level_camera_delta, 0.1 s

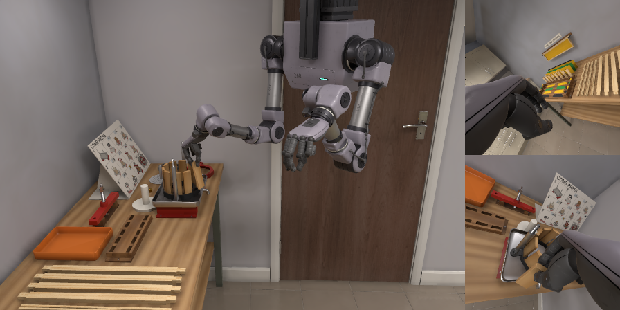R -172 596 1467, 14 99 -6, -83 15 54, 5, tips 15 33 124, 21 53 126, 5 54 125, -12 42 56, -28 39 51. L 156 405 961, -18 95 -24, 72 29 63, 22, tips 15 -28 124, 22 -66 126, 5 -65 125, -11 -40 66, -27 -37 60. Base. Camera 815, -1 36 93, 100 3 0

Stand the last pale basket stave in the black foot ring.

R496508526502493505495t504530487i499483493m500487493r500499500l500500501 L500500501500500500499t500500500i500499500m500500500r500500500l500500500 B500500500
